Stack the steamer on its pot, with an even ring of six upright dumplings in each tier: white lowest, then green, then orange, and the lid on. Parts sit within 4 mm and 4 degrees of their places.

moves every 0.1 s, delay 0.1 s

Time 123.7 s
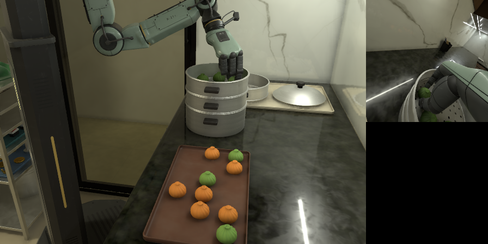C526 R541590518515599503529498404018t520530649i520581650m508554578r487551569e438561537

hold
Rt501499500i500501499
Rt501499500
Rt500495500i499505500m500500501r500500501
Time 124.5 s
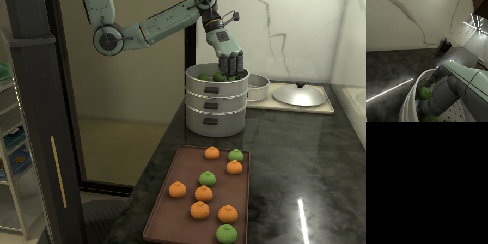C526 R541590518515599503529498404030t520522649i520590650m508553584r487549574e438561537

Rr500499504
R500494500m500500502
R500483500
R499471498
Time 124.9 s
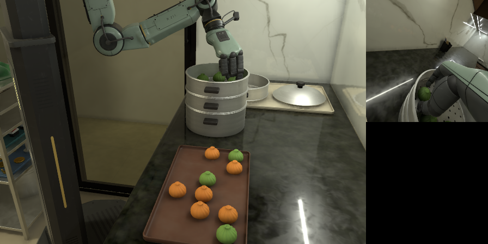C526 R541588518515599503529498404030t520522649i520590650m508552589r487548579e439561537

R498462494499499501500
R495466482499498502500
R491479465499498503500
R488491454498497504500
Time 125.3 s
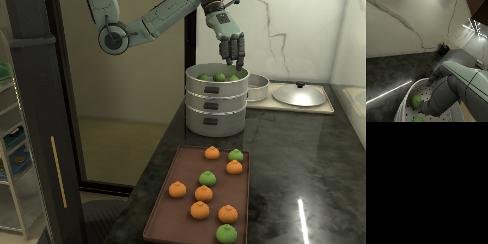C526 R539574513514599502531497405030t520522649i520590650m508552589r487548579e443560535

R486498451498496504500
R486502451498495505500m500500501
R487504452497495505500
R488507453496495505500
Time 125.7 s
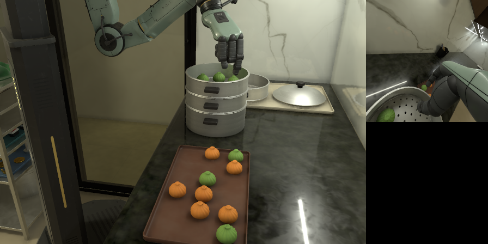C526 R533573491506600500538498407030t520522649i520590650m508552589r487548579e441561531

R487509453496495505500
R487511452497495505500
R487513453497494505500
R487516454496494505500
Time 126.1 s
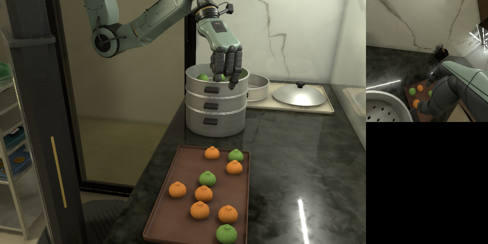C526 R527578469498600497546498411030t520522649i520590650m508552590r487548579e441561527

R488518455496495505500
R489521456497495505500
R489524457497494505500
R489528459496494505500
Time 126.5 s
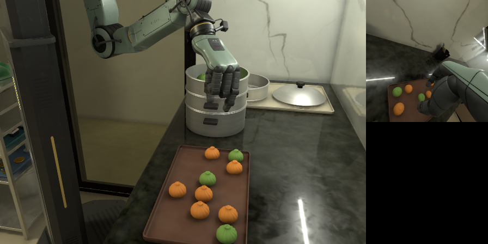C526 R521586449491599493554499416030t520522649i520590650m508552590r487548579e441560522

R490532462496495505500
R491536467497496504500
R493540473497496503500
R495541481497496503500
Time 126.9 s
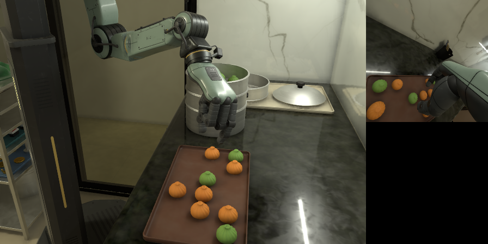C526 R517601432484598488560500420030t520522649i520590650m508552590r487548579e442559518

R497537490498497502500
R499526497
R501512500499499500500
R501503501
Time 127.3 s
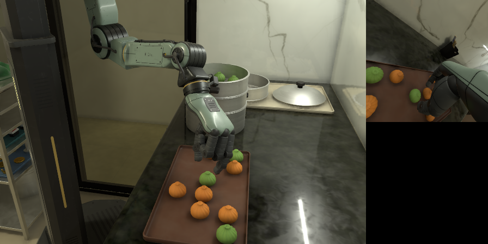C526 R516614428481597486563501422030t520522649i520590650m508552590r487548579e442559517

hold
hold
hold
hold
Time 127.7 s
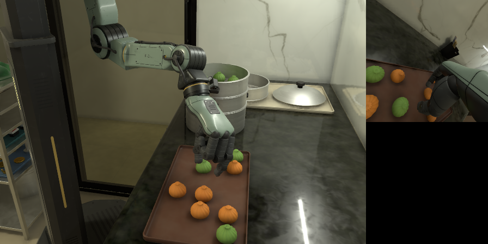C526 R516614428482597485563500422030t520522649i520590650m508552590r487548579e442559517

R499495505500497500500
R498490511500493500500
R497492517500489500500
R497496520500486500500
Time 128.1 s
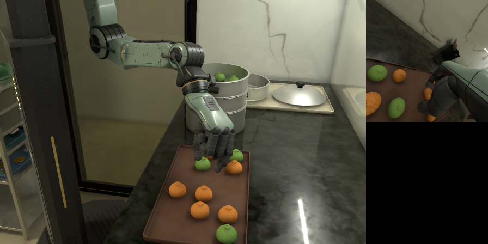C526 R515612431483597484569500427030t520522649i520590650m508552590r487548579e439560520

R496501522500484500500
R496505522500484500500
R497510518500486500500
R498511513501489500500
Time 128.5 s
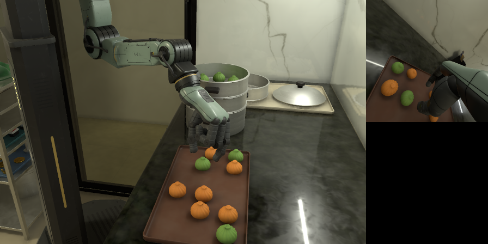C526 R514613441487597479584500446030t520522649i520590650m508552590r487548579e432562526

R498508507
R500503502
R501500500500500499500
hold
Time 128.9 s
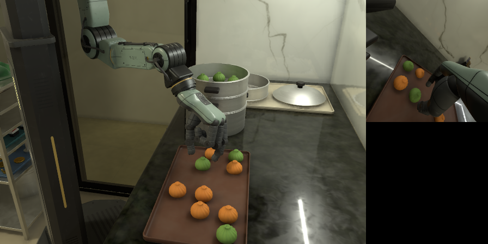C526 R514615443488597479588500452030t520522649i520590650m508552590r487548579e431562527

R499500500500500500500
R499502501
R500510504
R500518508
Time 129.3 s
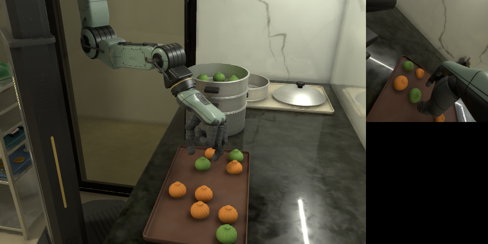C526 R513616444489597479588500452030t520522649i520590650m508552590r487548579e431562528

R499519506
R499516502
R500509500
hold
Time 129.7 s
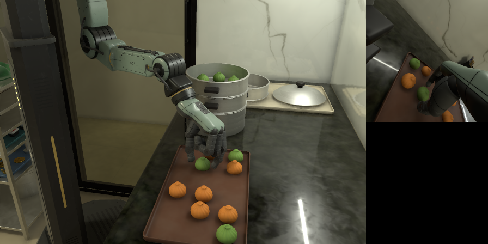C526 R513624446489597479588500452030t520522649i520590650m508552590r487548579e430562529

hold
hold
Rt500504500i500497500
Rt499508500i500493500
Rt499511500i500490500
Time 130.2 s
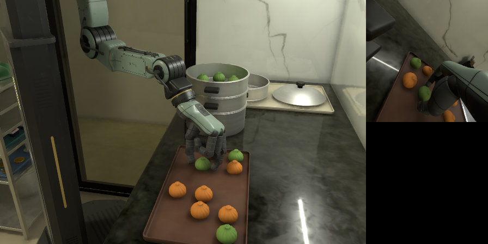C526 R513624446489597479588500452025t520525649i520588650m508552590r487548579e430562529

Rt500512500i501489500
Rt500501499i500498499
Rt501504498i501495498m500500498r500500499
Rt501505498i501494498m500499496r500500496
